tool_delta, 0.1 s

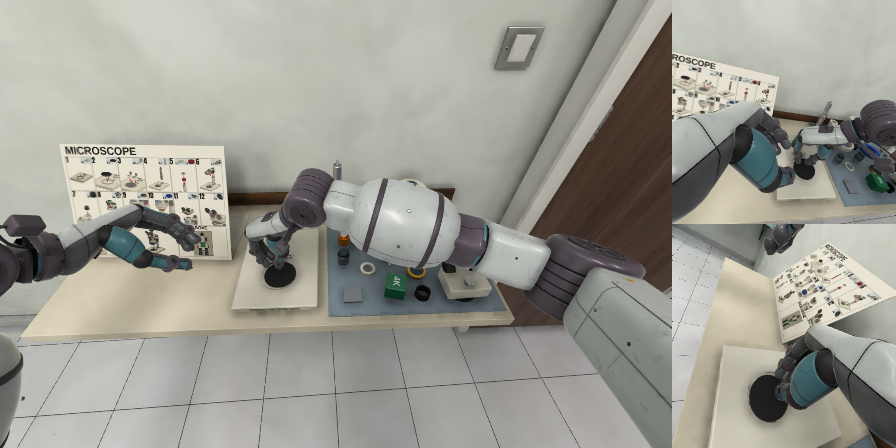R -153 544 456, 2 100 2, -88 1 48, 10, tips 21 44 153, 34 73 155, 9 74 154. L -275 390 348, 70 70 14, 20 0 -98, 32, tips 21 -32 153, 33 -84 155, 9 -84 154. Base. Head -3 43. Camera 1350, 0 68 73, 100 0 0

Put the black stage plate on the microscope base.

R500500494500500500520t500489500i500511500m500509501 L500500500500500500501t500500500i500500500m500500499 B500500500
